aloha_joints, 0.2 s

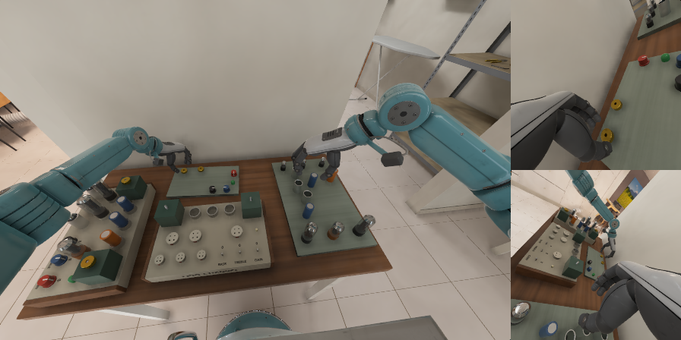R joints 60 55 -41 119 86 -77 -10, 436 -190 214, 0 1 -100, 45 89 1, 46, tips 15 17 124, 21 77 125, 4 77 125. L joints 73 29 -69 48 83 -48 -24, 669 233 53, 0 0 -100, -82 57 0, 39, tips 15 -20 124, 21 -74 125, 4 -74 125. Torso joints 316. Base. Head -6 47. Camera 145 -9 551, 68 -7 -73, -11 -99 0
[1.279, 0.498, -1.208, 0.844, 1.442, -0.839, -0.412, 0.41, 0.015, -0.020, 0.124, 0.021, -0.074, 0.125, 0.004, -0.074, 0.125, 1.039, 0.965, -0.709, 2.082, 1.503, -1.352, -0.168, 0.48, 0.015, 0.017, 0.124, 0.021, 0.077, 0.125, 0.004, 0.077, 0.125, 0.316, 0.000, 0.000, 0.000, -0.108, 0.812]

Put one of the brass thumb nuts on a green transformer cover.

[1.275, 0.493, -1.206, 0.835, 1.444, -0.834, -0.420, 0.41, 0.015, -0.020, 0.124, 0.021, -0.074, 0.125, 0.004, -0.073, 0.126, 1.038, 0.965, -0.709, 2.082, 1.503, -1.352, -0.168, 0.48, 0.015, 0.016, 0.124, 0.021, 0.077, 0.125, 0.004, 0.077, 0.125, 0.315, 0.000, 0.000, 0.000, -0.108, 0.812]
